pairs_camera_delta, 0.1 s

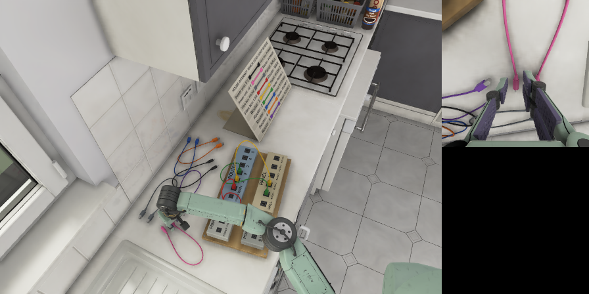R -180 287 1262, -7 50 87, -72 57 -38, 26. Base. Camera 1197, -6 -61 -79

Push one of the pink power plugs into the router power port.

position x=-1 y=+8 z=+13 rotation rx=+0.0 ry=+0.1 rz=+0.2 | base forward=+0 left=+0 turn_left=+0.0
